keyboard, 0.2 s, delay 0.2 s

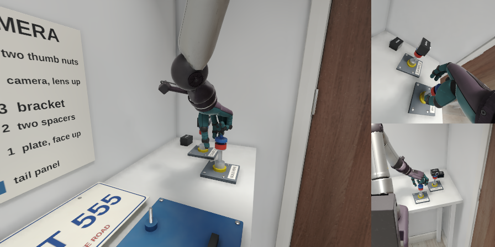R 81 160 495, 10 99 13, 58 -16 80, 49, tips 15 15 124, 24 79 125, 6 79 125, -10 40 69, -21 39 60. Base. Camera 259, 0 22 98, 100 -1 0

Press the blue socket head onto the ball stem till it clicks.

> d10 s6 k3 j2 x1
